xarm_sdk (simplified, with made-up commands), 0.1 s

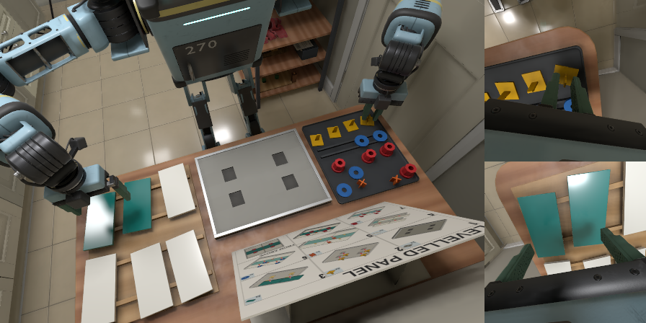R 464 -401 107, 1 0 -100, 2 100 0, 110. L 407 374 32, 1 0 -100, 47 88 0, 20. Base. Camera 811 -108 701, -50 9 -86, 30 95 -7
right.set_servo_cartesian([464.2, -401.3, 107.1, 179.9, 0.8, 179.1])
right.set_gripper_position(850)
left.set_servo_cartesian([407.3, 374.0, 32.3, 179.9, 0.7, 152.2])
left.set_gripper_position(153)
base.move(0.0, 0.0, 0.0)

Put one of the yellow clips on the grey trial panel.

left.set_servo_cartesian([407.2, 374.0, 32.3, 179.9, 0.8, 152.2])
left.set_gripper_position(0)
base.move(-0.1, -0.1, 0.0)
